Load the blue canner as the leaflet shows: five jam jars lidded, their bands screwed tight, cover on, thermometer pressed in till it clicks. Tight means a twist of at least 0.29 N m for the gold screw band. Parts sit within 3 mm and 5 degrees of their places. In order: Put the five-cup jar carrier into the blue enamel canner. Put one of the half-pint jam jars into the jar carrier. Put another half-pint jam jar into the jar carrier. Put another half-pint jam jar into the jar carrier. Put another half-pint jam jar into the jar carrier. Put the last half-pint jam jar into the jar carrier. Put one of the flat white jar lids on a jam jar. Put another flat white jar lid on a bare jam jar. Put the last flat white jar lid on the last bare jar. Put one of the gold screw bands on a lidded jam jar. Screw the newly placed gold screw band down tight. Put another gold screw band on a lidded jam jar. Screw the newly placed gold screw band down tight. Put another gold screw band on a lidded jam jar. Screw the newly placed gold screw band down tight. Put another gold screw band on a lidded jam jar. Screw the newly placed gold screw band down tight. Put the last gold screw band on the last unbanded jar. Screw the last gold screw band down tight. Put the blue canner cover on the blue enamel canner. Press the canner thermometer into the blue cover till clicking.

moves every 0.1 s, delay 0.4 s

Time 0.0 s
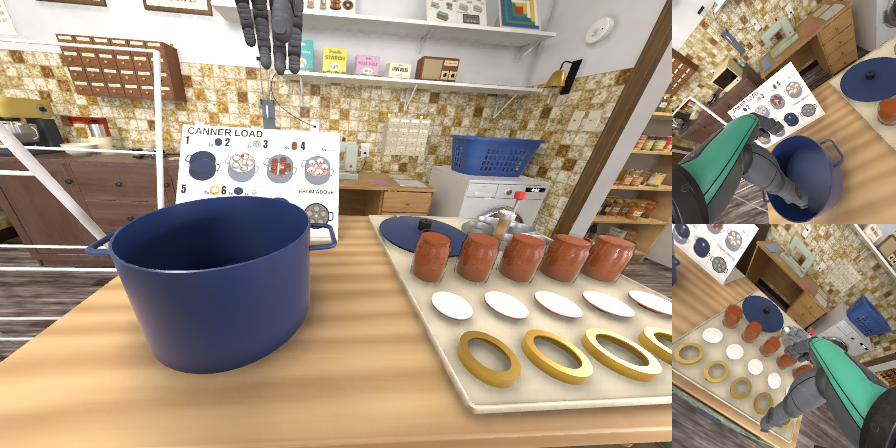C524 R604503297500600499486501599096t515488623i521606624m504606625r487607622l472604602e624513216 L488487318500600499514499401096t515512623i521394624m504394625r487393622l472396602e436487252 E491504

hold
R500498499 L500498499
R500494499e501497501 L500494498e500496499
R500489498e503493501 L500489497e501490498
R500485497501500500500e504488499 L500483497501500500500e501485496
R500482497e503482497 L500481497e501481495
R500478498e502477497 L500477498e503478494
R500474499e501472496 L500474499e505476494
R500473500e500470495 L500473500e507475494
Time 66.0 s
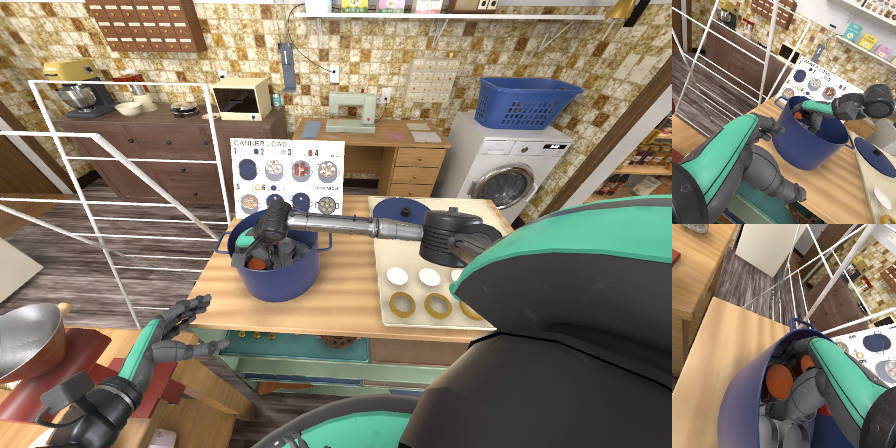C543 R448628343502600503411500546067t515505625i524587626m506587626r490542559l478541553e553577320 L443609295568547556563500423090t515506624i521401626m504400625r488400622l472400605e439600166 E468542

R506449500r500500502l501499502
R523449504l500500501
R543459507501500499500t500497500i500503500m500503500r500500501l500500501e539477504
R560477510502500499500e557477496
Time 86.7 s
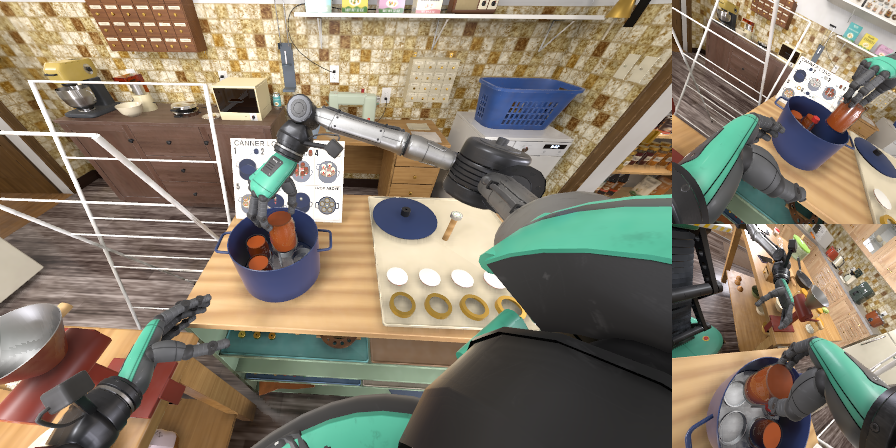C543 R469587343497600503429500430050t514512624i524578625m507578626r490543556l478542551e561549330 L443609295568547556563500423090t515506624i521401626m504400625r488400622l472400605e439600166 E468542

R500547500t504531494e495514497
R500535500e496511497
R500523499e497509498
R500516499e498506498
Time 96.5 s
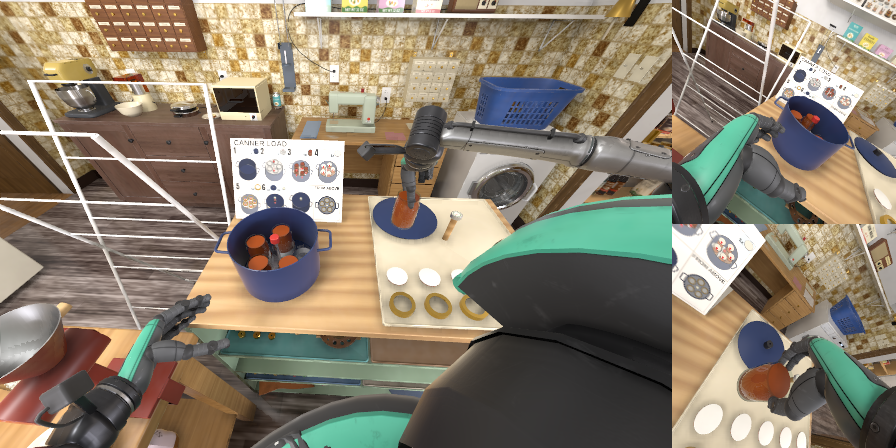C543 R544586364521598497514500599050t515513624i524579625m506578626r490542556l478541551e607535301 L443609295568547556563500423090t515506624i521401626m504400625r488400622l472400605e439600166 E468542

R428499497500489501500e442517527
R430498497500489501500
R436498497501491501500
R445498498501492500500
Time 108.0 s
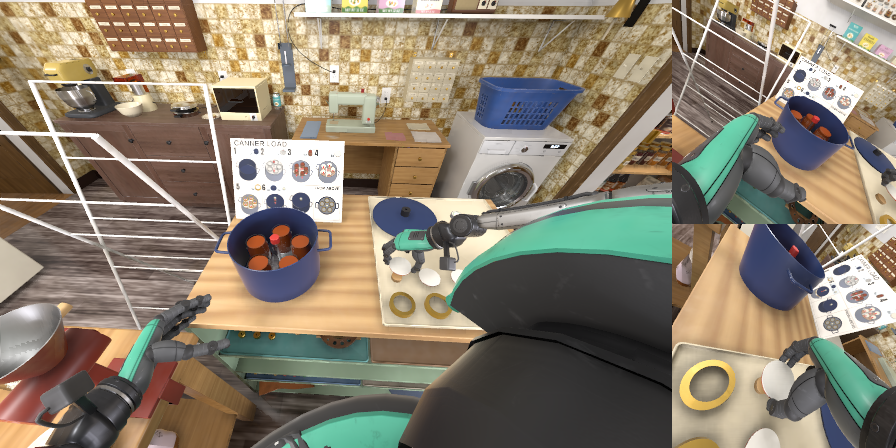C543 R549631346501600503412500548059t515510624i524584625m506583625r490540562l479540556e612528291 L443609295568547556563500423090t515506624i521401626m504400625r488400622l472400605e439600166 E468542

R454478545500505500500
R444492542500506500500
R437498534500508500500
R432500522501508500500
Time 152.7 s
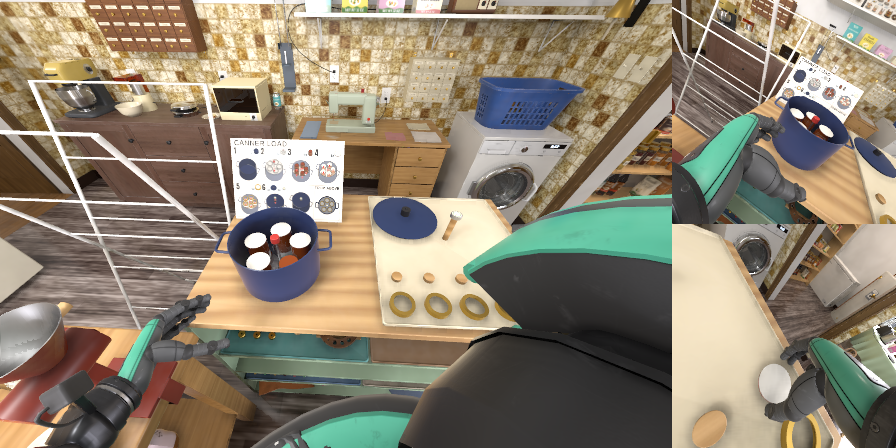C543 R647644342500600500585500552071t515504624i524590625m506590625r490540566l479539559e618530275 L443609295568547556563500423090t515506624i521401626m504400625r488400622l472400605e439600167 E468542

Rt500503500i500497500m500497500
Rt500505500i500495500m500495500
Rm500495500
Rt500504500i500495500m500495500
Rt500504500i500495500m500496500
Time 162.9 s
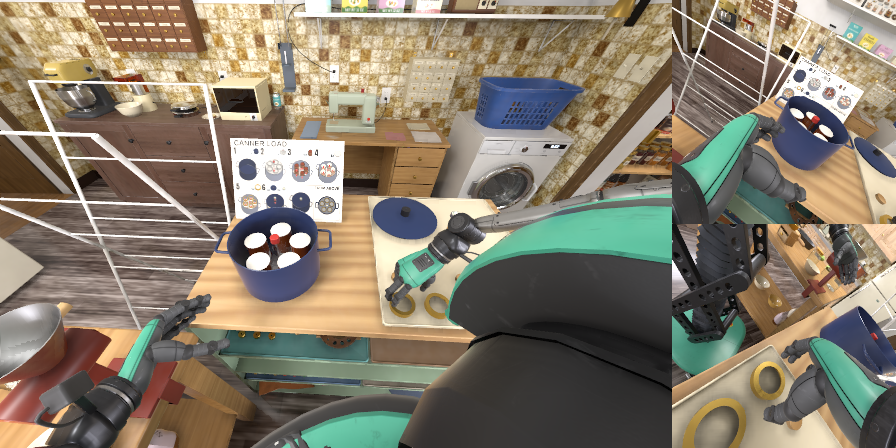C543 R549637324499600503407500464080t515499624i524594625m506594625r491540566l479539559e610528294 L443609295568547556563500423090t515506624i521401626m504400625r488400622l472400605e438600166 E468542

hold
R496503499
R493507497
R494513497
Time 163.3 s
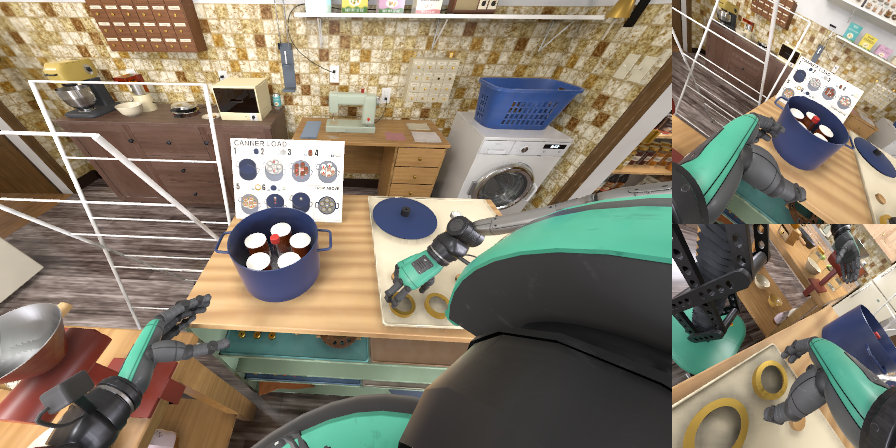C543 R549638324499600503407500464080t515499624i524594625m506594625r491540566l479539559e610529294 L443609295568547556563500423090t515506624i521401626m504400625r488400622l472400605e439600167 E468542

R498517498t500502500i500498500m500497500
R500516500t500508500i500492500m500492500
R500513500t500511500i500488500m500488500
R500507500t500511500i500488500m500488500
Rt500506500i500495500m500495500
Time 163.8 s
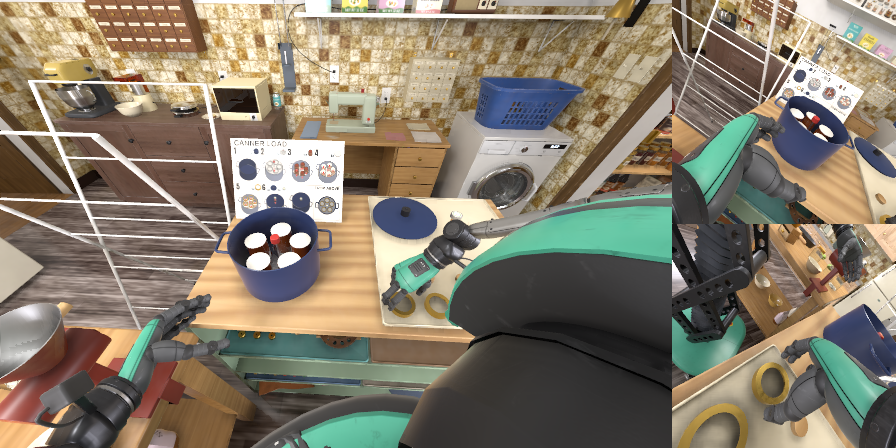C543 R548640324499600503407500464080t515499624i524594625m506594625r491540566l479539559e610531296 L443609295568547556563500423090t515506624i521401626m504400625r488400622l472400605e439600167 E468542

Rt501506500i500498500m500498499
Rt501521499i499492500m500492499r499500498l500500498
Rt502534495i499485499m500486497r500500497
Rt503536494i498483498m500484496l501500497
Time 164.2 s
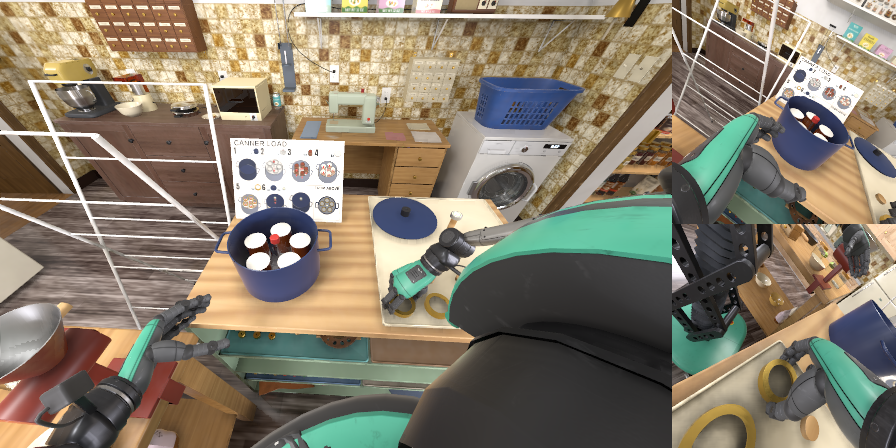C543 R547647323499600503407500464064t515506624i524586625m506585626r491540566l479539559e609535297 L443609295568547556563500423090t515506624i521401626m504400625r488400622l472400605e438600166 E468542

R500495500t503536493i498481498m500482496r500500497
R499486500m500481496r500500497l501501498
R500472500l500500498
R500459499r500500497l500500498
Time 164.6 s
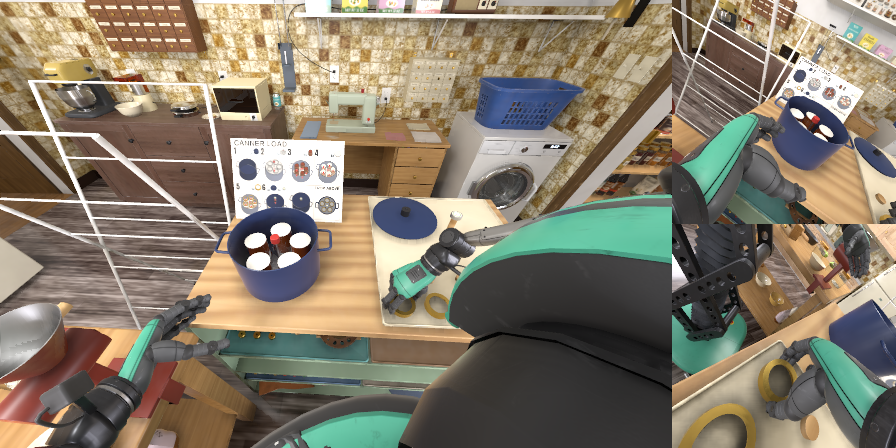C543 R548647324499600503407500464062t515508625i524585626m506585625r490540564l479539558e609535297 L443609295568547556563500423090t515506624i521401626m504400625r488400622l472400605e439600167 E468542

R499447500
R498437500r500501497l500501498
R487434503500497500500
R470440506500493500500
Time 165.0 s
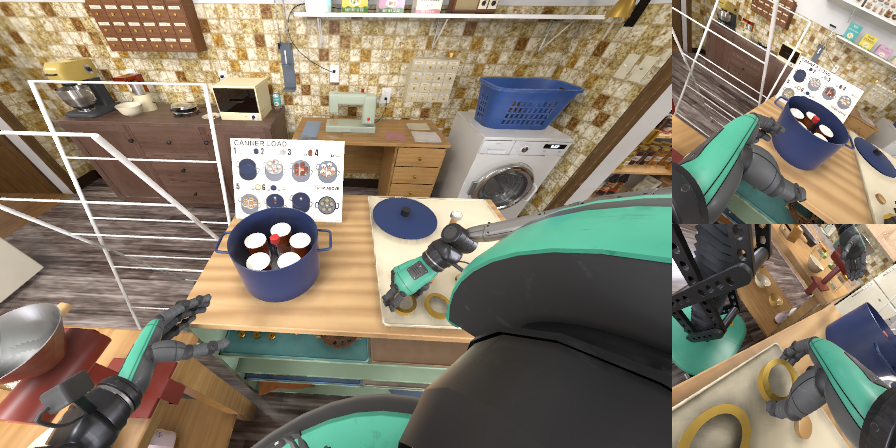C543 R547643323499600503407500464061t515508625i524585625m506584625r490540561l479540556e610531296 L443609295568547556563500423090t515506624i521401626m504400625r488400622l472400605e439600166 E468542

R452454511499490500500r499501498l500501498
R439470515499487500500
R432483517499486500500
R430492517500485500500r500502499
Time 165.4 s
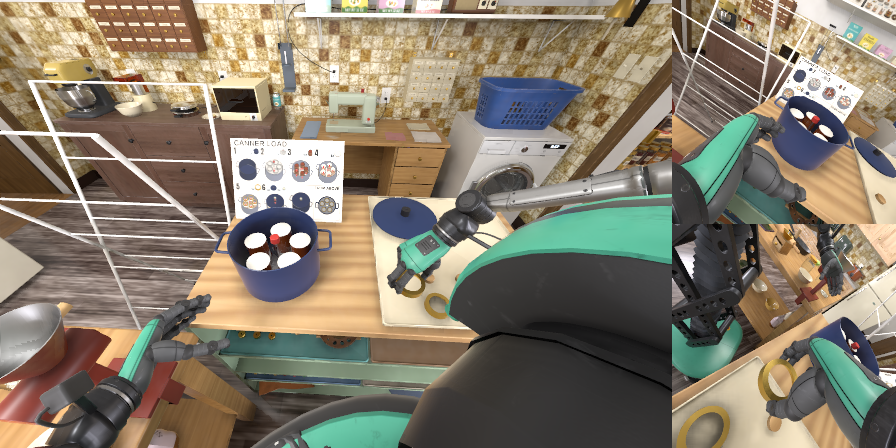C543 R546617324499600504407500462061t515508625i524585625m506584625r491541558l479540553e612518287 L443609295568547556563500423090t515506624i521401626m504400625r488400622l472400605e438600167 E468542

R429497517500486500500
R428499516500486500500
R427499515501485500500
R427499515501484500500e420533534
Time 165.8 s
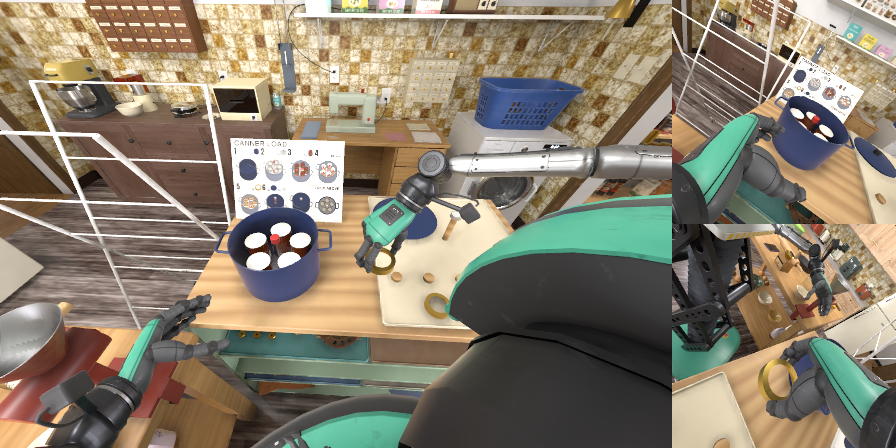C543 R523603329498600503415500447061t515508625i524585625m506584625r490541556l478541551e608531299 L443609295568547556563500423090t515506624i521401626m504400625r488400622l472400605e439600167 E468542

R431500514501485500500e422516527
R439500513501486500500
R452500509501489501500
R466500507501492501500
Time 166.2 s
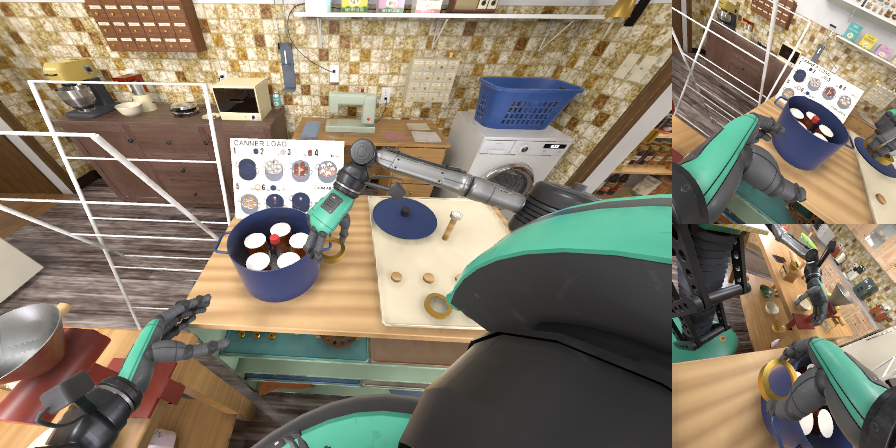C543 R494603336498600502428500430061t515508625i524585625m506584625r490543556l478541551e583562317 L443609295568547556563500423090t515506624i521401626m504400625r488400622l472400605e438600166 E468542

R481500504
R492500502
hold
hold
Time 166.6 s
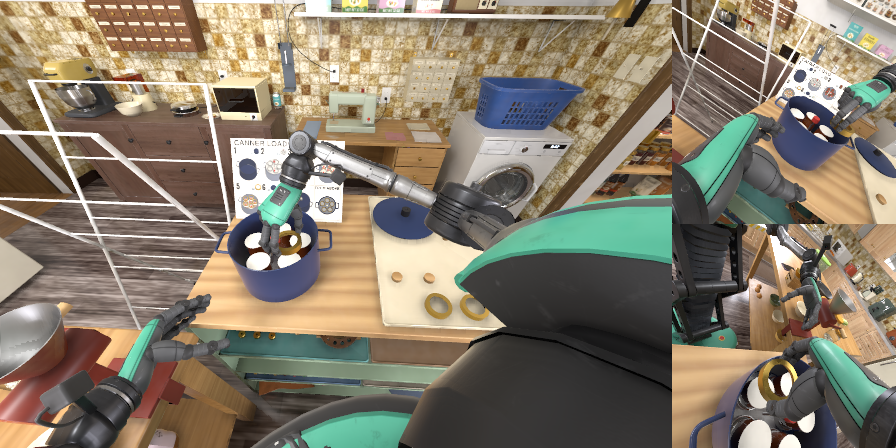C543 R472603341498600501442500419061t515508625i524585625m506584625r490543556l478541551e554566326 L443609295568547556563500423090t515506624i521401626m504400625r488400622l472400605e439600166 E468542

hold
R500500500500499500500
hold
hold
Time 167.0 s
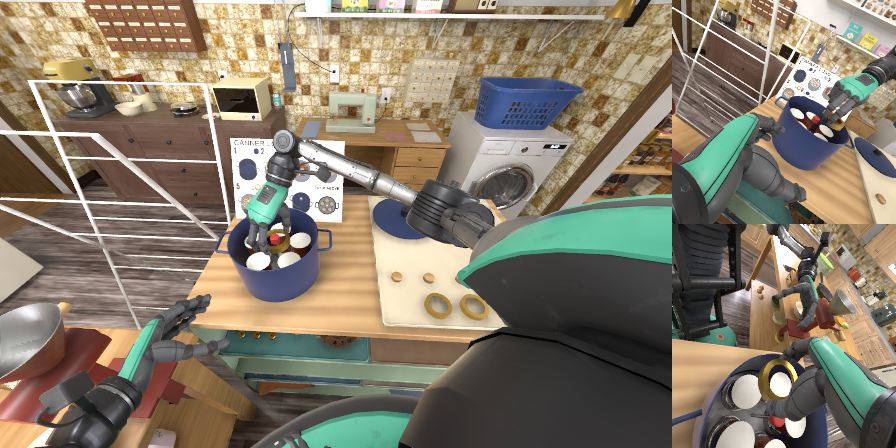C543 R464603342497600502446500416061t515508625i524585625m506584625r490543556l478541551e548566326 L443609295568547556563500423090t515506624i521401626m504400625r488400622l472400605e439600167 E468542

hold
R504508501
R508517501499500500500
R512529502
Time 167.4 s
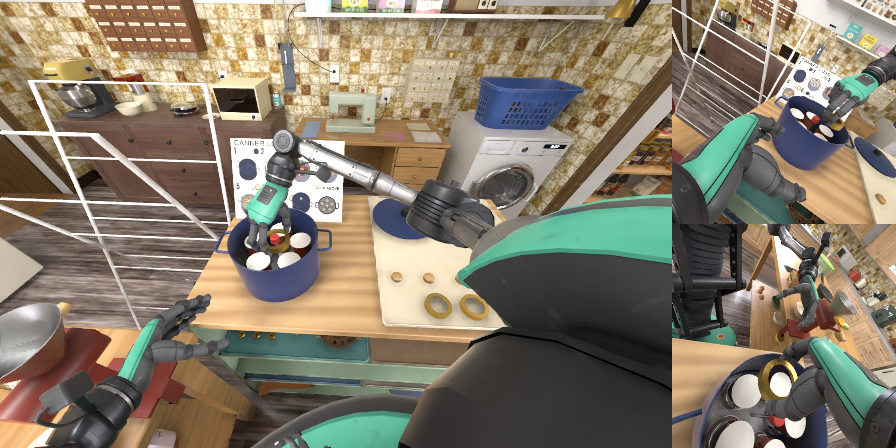C543 R464603342497600502446500416061t515508625i524585625m506584625r490543556l478541551e548566326 L443609295568547556563500423090t515506624i521401626m504400625r488400622l472400605e439600166 E468542

R512534503
R509532502
R504523501
R501512500500500500500
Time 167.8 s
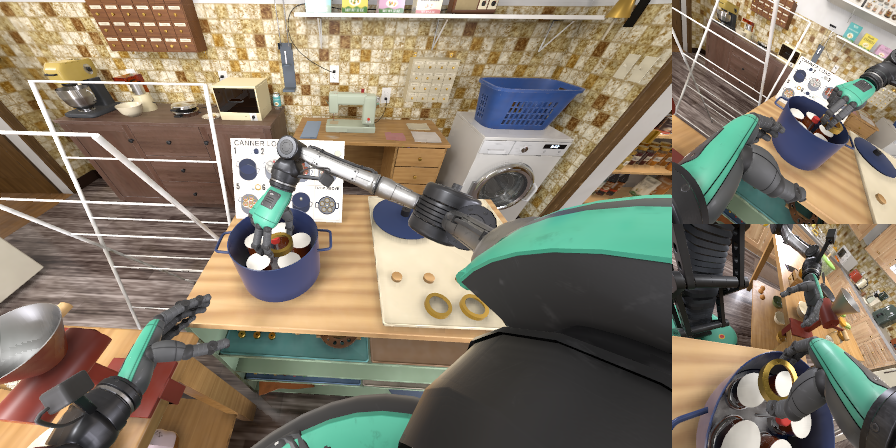C543 R466608343497600501446499416061t515508625i524585625m506584625r490543556l478541551e549567326 L443609295568547556563500423090t515506624i521401626m504400625r488400622l472400605e439600167 E468542

hold
hold
hold
hold
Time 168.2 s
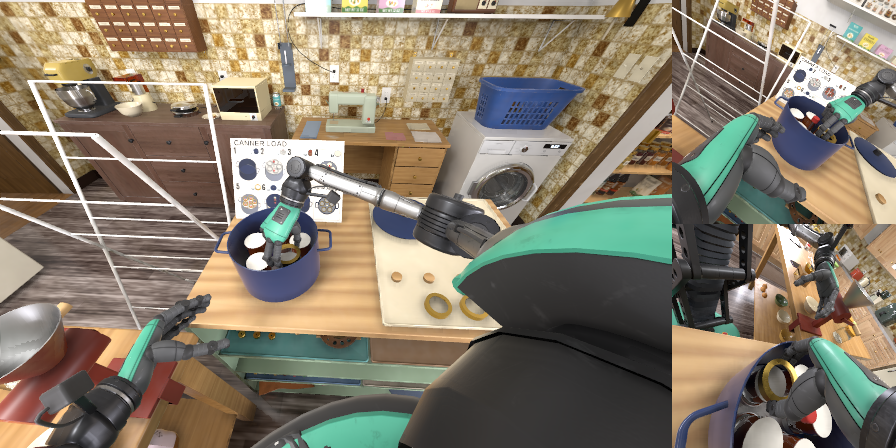C543 R469619343497600501446499416061t515508625i524585625m506584625r490543556l478541551e551571324 L443609295568547556563500423090t515506624i521401626m504400625r488400622l472400605e438600166 E468542

hold
R501504500
R501509500
R500510500
R499508500
R498506500
